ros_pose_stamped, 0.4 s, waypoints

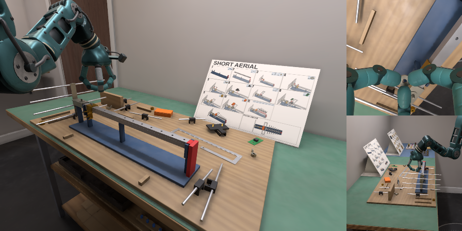R 417 187 150, 2 0 -100, -100 -1 -2, 12, tips 0 -14 136, 13 7 136, -13 7 136. Base. Camera 64 -362 315, 78 50 -38, 56 -83 5
pose: {position: {x: 0.4174, y: 0.1869, z: 0.1502}, orientation: {x: -0.710, y: 0.704, z: -0.007, w: 0.008}}
gripper: {position: 0.0123}
thumb: {thumb_x: 0.0000, thumb_y: -0.0139, thumb_z: 0.1358}
index: {index_x: 0.0127, index_y: 0.0073, index_z: 0.1359}
middle: {middle_x: -0.0128, middle_y: 0.0074, middle_z: 0.1356}
base: {forward: 0.0000, left: 0.0000, turn_left: 0.000}

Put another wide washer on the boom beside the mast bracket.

pose: {position: {x: 0.3711, y: 0.1746, z: 0.1262}, orientation: {x: -0.710, y: 0.704, z: -0.004, w: 0.004}}
gripper: {position: 0.0000}
thumb: {thumb_x: 0.0000, thumb_y: -0.0116, thumb_z: 0.1340}
index: {index_x: 0.0087, index_y: 0.0053, index_z: 0.1328}
middle: {middle_x: -0.0087, middle_y: 0.0053, middle_z: 0.1329}
